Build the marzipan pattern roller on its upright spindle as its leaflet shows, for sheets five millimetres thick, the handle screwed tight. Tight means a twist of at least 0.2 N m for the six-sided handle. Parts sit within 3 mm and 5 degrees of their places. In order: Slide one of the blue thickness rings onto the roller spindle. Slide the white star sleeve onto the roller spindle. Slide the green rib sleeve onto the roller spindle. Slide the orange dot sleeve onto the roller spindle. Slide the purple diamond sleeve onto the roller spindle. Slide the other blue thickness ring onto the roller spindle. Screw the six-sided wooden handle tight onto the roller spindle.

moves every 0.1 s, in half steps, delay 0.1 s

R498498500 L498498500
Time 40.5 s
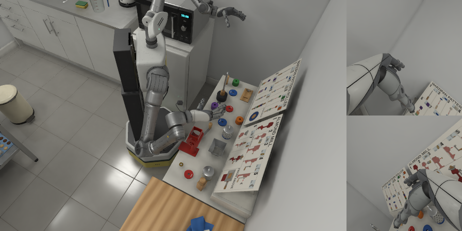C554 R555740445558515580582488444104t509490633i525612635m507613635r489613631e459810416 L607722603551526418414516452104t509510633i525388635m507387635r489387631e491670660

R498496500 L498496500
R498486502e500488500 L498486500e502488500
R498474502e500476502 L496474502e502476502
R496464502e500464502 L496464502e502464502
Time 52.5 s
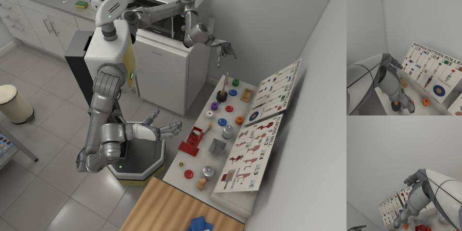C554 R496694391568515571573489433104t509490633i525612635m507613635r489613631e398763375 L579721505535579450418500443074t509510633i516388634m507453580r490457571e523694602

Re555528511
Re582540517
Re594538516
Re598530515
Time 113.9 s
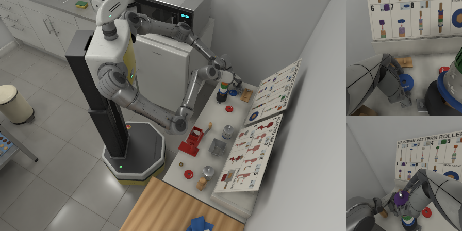C554 R587760515523572566595500467028t513517634i516573635m507548568r489547560e504756421 L609813527488586451403499523036t513485627i516413629m507453580r489457571e516737593

R498500498t500508499i501492498 Lt501496495i500505495e482542482
Rt500499500i499500500 L496504498
Ri499500500 L498502496t500498499i500501500
Ri500501500 L498500498t500493503i501508501m500500498r500500498
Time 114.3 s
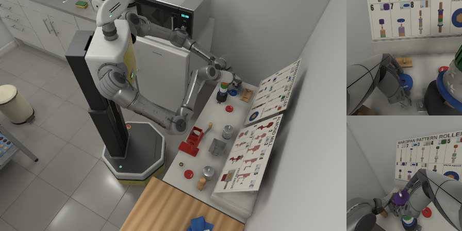C554 R587760515523572566595500467030t513516634i516574635m507548568r489547560e504756421 L608814527488586451403500523033t514483623i516415624m507453580r489457571e511745591

Rt500499500 Lt500484501i502516498m500500496r500500497
R498500496t499498500i500502500 Lt501478498i503521495r500500497
R492494477t499495500i500508500m500499504r500499503e498496478 Lt501480497i502518496m500500497r500500497
R482486451t499494500i501514500m500499506r500499506e490496455 Lt501480495i502518494m500500497r500500497
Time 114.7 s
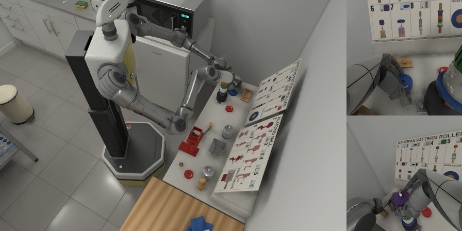C554 R587760515523572566595500467032t513514634i516576636m507548568r489547560e504756421 L608814527489586451403500523030t514482626i517419626m507453577r489456569e512745591

R463480425500504500500t499493500i501514500m500500506r500499506e476504436 L496504498t501480495i502519493m500500497r500500497
R446480412500508500500t499493500i501511500m500500507r500499506e464514433 L496502498t501481496m500500497r500499497
R425492420500524500500t499496500i500506500m500500506r500498505e450534454 L496498498t501481496m500500497r500499497
R411508430498540502500t500499500e440548485 L496496498t501481496m500500497r500499497
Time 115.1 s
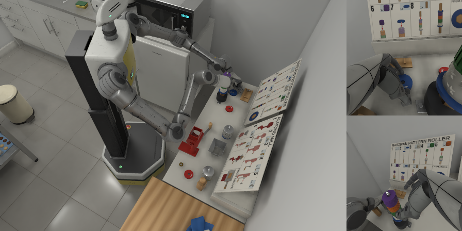C554 R580757501525572565593500464048t511506634i516592636m507547575r489545567e499757409 L609813527489586451403500523029t514481625i517419626m507453573r489456565e512745591

R425518424498550502500t500502500m500500502e442550501 L496492500t501481496m500500497r500499497
R452520412498554502500r500500501e450540502 L496486500t501481496m500500497
R474522408498554502500t501502500e462530501 L496468500t501481496i503519493m500499498r500499499
R484520411498550500500e470522503 L492448499500498500500t501481495r500499499
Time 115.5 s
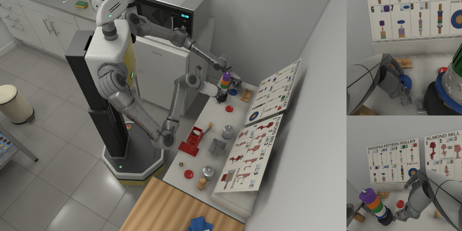C554 R567760484544572553577500436050t511505634i516595636m507547580r489544571e487767407 L608812527488586451403500523028t514480625i517420625m507453569r489455561e511744592

R490514431498538500500e480514502 L482426504500496500500t501481495m500499499
R492510455498526502500 L473410508500496500500t501480495i502518493e482484548
R494504478498514500500 L463398513500494500500t501480495e477480554
R497502492 L457394516500492500500t501483494i502516493
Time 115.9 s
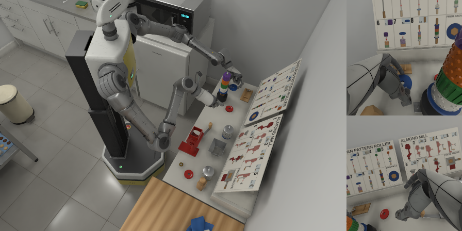C554 R565763469556573539557501418048t511507634i516595636m507547580r489544571e481771406 L606798528490587451402500520022t515476624i518425624m507451568r489454560e509741600

L455392516500492500500t501484494i502513496
L455396514498494502500t499503502i498493506m500502513r500503511
R498498498 L471432509498496502500t499503504i498492507
L488474503t500502504i499496505
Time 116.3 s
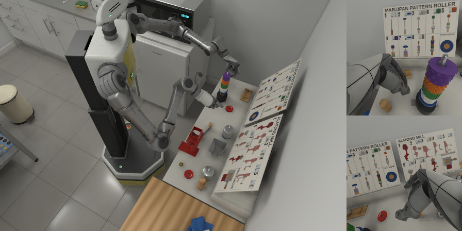C554 R565763468558573537555500416048t511507634i516595636m507547580r489544571e481771407 L597776531494587451401501514000t519457619i520442619m507453571r489455563e503736613

Li500503501
L498498498500500500500t501495500i501505500
Lt501494500i501505500
L496498498i501505500
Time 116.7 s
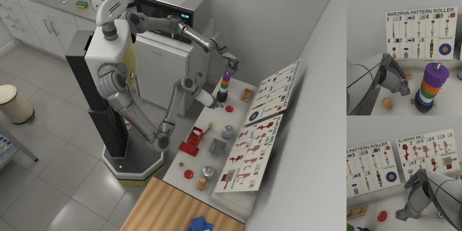C554 R565764468557573537555500416048t511507634i516595636m507547580r489544571e481771407 L596773532494587450401500513000t518458623i519437624m507454580r489457571e502734614

Li500505500
Lt500495498i500505498m500499499
Lt500496498m500500496r500500497
hold
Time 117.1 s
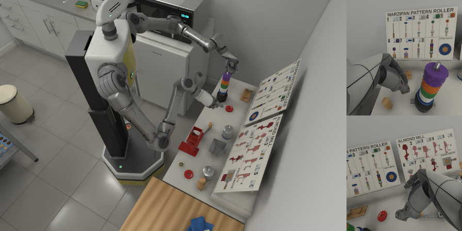C554 R565763468558573537555500416048t511507634i516595636m507547580r489544571e481771407 L596773532494587450401500513000t519455623i519442625m507453580r489457571e502735614

Lm500500496r500500497
Lr500499498
Lm500500498r500499498
Lt501497499i501503499r500499498
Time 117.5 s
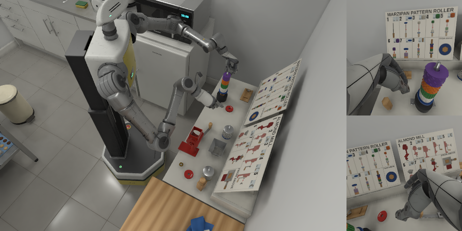C554 R565763468558573537555500416048t511507634i516595636m507547580r489544571e481771407 L596773532494587450401500513000t519454623i519442624m507453575r489456567e502735614

Lm500500499
hold
R498496482 L493492511498494498500t500501500i500499500r500500501
R502494460500502498500 L486482527495482494500t498514502i498486503m500500502r500501503
R506490427502506496500e479492450 L478470546491470491500t495529504i497474504r500501505
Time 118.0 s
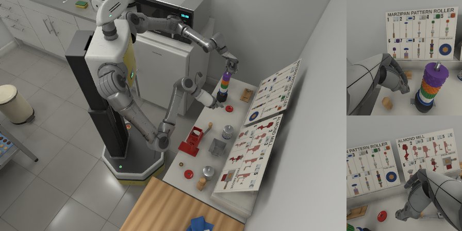C554 R565763467558573537555500416048t511507634i516595636m507547580r489544571e481771406 L596773533495586450401501512000t519455623i520441624m507453574r489455566e501735615

R509484399501508494500e470486430 L469460561489460489500t496525503i497474503m500500506r500501505
R511482377501508492500e460480417 L466454569487454487500t497518501
R512482366501510492500e452476416 L466454571487452487500t498509500r500500501
R512482364501510492500e450472418 L466456571487452487500
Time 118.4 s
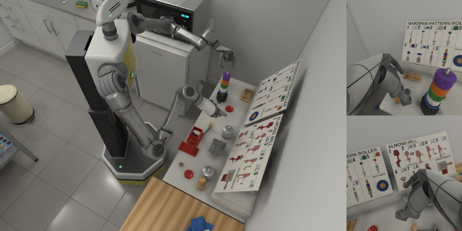C554 R568761447562570535551498414048t511507634i516595636m507547580r489544571e474768392 L591765545516582445402508484033t514482626i516413628m507453579r489457571e488741622

R512482364501510492500e449470424 L466454571485450485500t500501500
R504486363501512490500e439472429 L466456573485450485500t500500501
R492488364501512490500e430472434 L468456571487450485500
R470496368499512490500e414476439 L468454571487452487500
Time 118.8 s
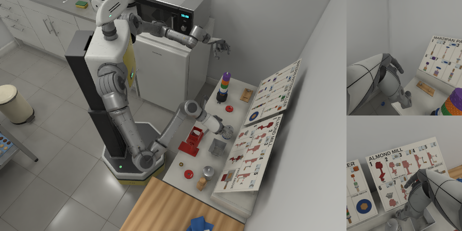C554 R571757419568566532544497410048t511507634i516595636m507547580r489544571e463762375 L585755560543573447414514450038t513486627i516412628m507453580r489457571e473751624

R449504374499512490500e397480447 L468454571487450487500
R426512386501512490500e380486461 L468456571487450485500
R407520404501512490500e365490474 L468456569487450485500i500501500
R391528423501512492500e356492489 L468454569487450487500
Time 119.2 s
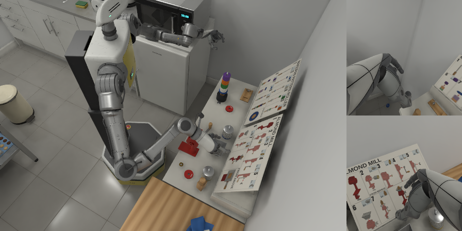C554 R562758392574561526537495407048t511507634i516595636m507547580r489544571e441757364 L580746576566563460439515422038t513486627i516412628m507453580r489457571e465759621

R382534440501510492500e350494507 L470456571487450487500
R375538453499508492500e346496524 L472456571487450485500
R372540459499508492500e343492538 L472456571487448485500
R370540461501510494500e346490554 L472456569487450487500
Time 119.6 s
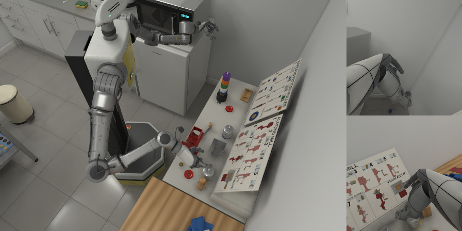C554 R538764377579557522531494405048t511507634i516595636m507547580r489544571e409755363 L574736591583552480470510405037t513486628i516413628m507453580r489457571e464764615

R372540463501510494500e352488570 L474456565487452489500
R372540463501508492500e357486587 L479464554489458489500
R372540463501508492500e367486602 L485474539491468493500
R376538463501508494500e383488611 L492484525496482496500
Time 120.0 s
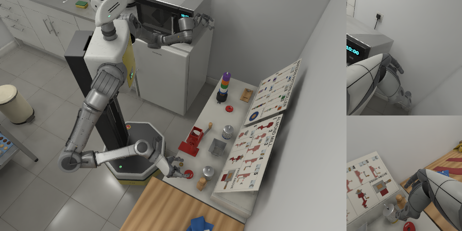C554 R512772369583553517525493403048t511507634i516595636m507547580r489544571e377751376 L569727605590544504503502400037t513486627i516413628m507453580r489457571e470766610

R387536466501508494500e406494615
R409530474499506494500e435500600
R434522482500504496500e461504578 L500498500500498500500
R463512489e480506546
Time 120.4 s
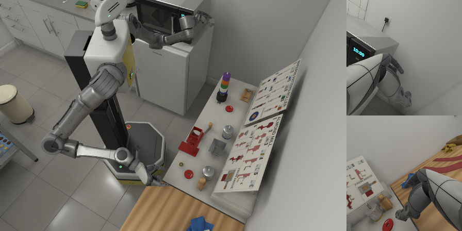C554 R489779361586550514520493402048t511507634i516595636m507547580r489544571e356748398 L568725609590543510511500401037t513486627i516413628m507453580r489457571e472765609

Re494504521
hold
hold
hold
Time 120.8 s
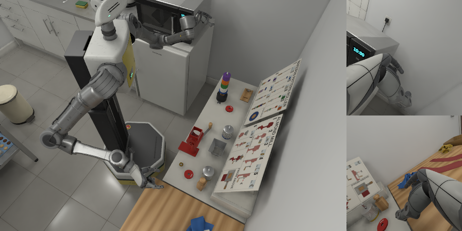C554 R484781360586549513519493402048t511507634i516595636m507547580r489544571e354749404 L568725609590543511512500401037t513486627i516413628m507453580r489457571e473765609

hold
hold
R498498502 L498500504
hold
hold
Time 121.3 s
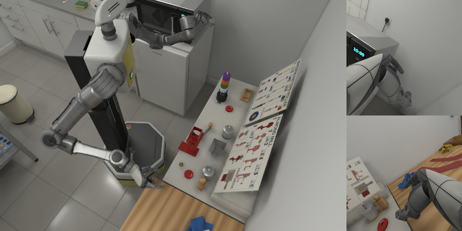C554 R484781360586549513519493402048t511507634i516595636m507547580r489544571e354749404 L568725609590543511512500401037t513486627i516413628m507453580r489457571e473765609

hold
B501500499
B504504492
B511509481
B520515468
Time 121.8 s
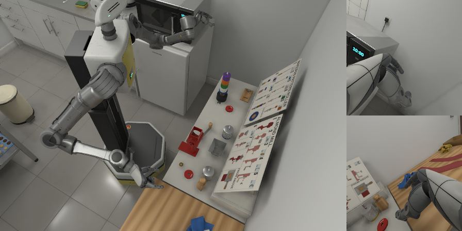C554 R483781360586549512518493402048t511507634i516595636m507547580r489544571e354749405 L569725608590543510511500401037t513486627i516413628m507453580r489457571e474765609

R505498506500502500500 B528520456
L508504503 B534525445
R504500502500500500500 B540529437
B544532429
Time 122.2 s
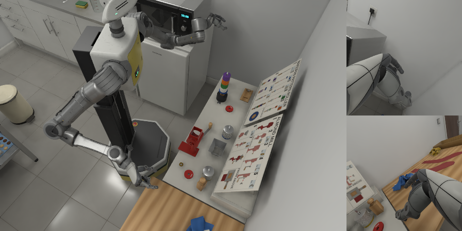C554 R478781360587549501505493400048t511507634i516595636m507547580r489544571e355749420 L593725596590543499499500400037t513486627i516413628m507453580r489457571e498765608

B547533425
B549534422
B550534421
B548533424
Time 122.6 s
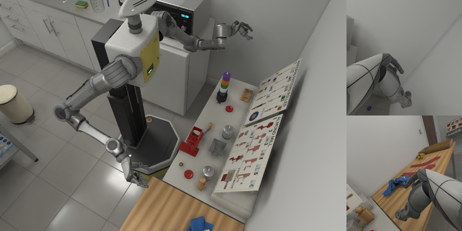C554 R468781361586549483484493402048t511507634i516595636m507547580r489544571e360749447 L631725567588543480478500403037t513486627i516413628m507453580r489457571e542765599

B545531429
B540529435
B535525443
R496498500 B528521454
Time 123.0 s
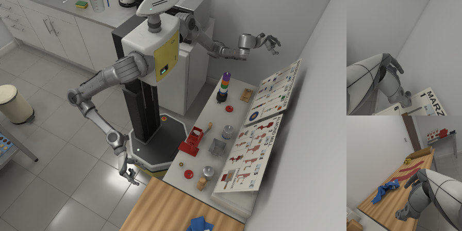C554 R459781364580549465464493407048t511507634i516595636m507547580r489544571e371749470 L662726531582543462458500409037t513486627i516413628m507453580r489457571e580765582

B521516466
B513510479
hold
hold
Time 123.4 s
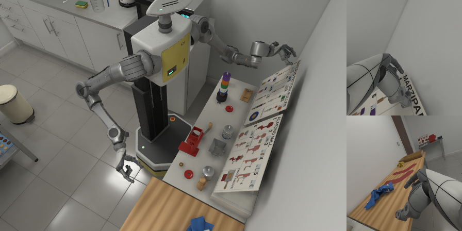C554 R455780367576549457454493411048t511507634i516595636m507547580r489544571e379749482 L675726511577543453448500414037t513486627i516413628m507453580r489457571e598765570

hold
hold
R502500500
hold
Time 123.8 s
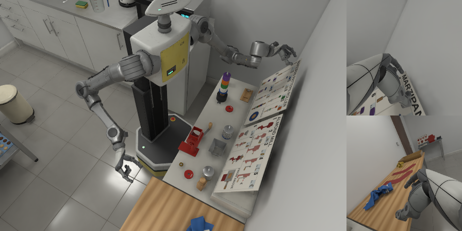C554 R454781367576549457454493412048t511507634i516595636m507547580r489544571e379749482 L674725511577543453448500415037t513486627i516413628m507453580r489457571e599765570

hold
hold
L499498506
L504504524500496502500
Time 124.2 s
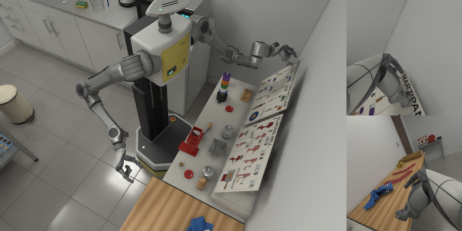C554 R454781367576549457454493412048t511507634i516595636m507547580r489544571e379749482 L674725511577543453448500415037t513486627i516413628m507453580r489457571e599765570

L512510545500492504500
L519516575501488506500e484500542
L525522598501484508500e479498554
L528526614501480508500e475496558
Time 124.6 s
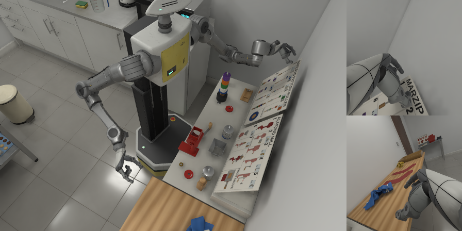C554 R454781367576549457454493412048t511507634i516595636m507547580r489544571e379749482 L677728519578545457452499412037t513486627i516413628m507453580r489457571e596765574

L531528618501480508500e475496554
L531530618501478510500e474496550
L529530618501478510500e476494546
L523534618501476510500e474496543
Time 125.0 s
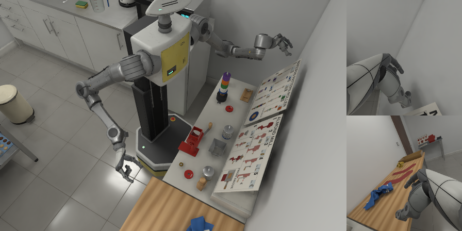C554 R454781367576549457454493412048t511507634i516595636m507547580r489544571e379749482 L683734544580550468465496406037t513486627i516413628m507453580r489457571e591765586

L517540617501476510500e471498539
L508544616501476510500e467500537
L500550614501476512500e465502533
L490556611503474512500e462506529
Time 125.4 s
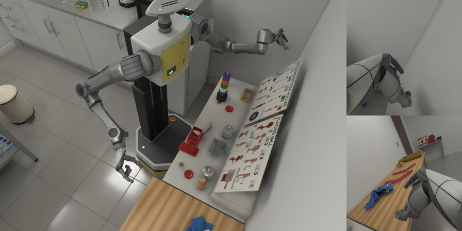C554 R454781367576549457454493412048t511507634i516595636m507547580r489544571e379749482 L687743569580556481480494402037t513486627i516413628m507453580r489457571e584764595

L484560608503474512500e460508526
L475566605501474512500e458510522
L469570599501474512500e456510520
L460572594503472512500e455512516
